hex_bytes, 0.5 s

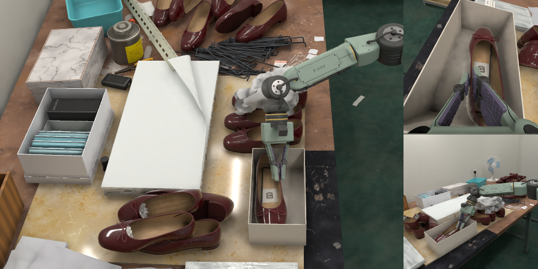R 87 1408 1308, -3 75 -66, -99 -12 -10, 6. Camera 1465, -6 68 73, 100 9 0

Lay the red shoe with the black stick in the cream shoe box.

7DE7F98277FC81380BC0E
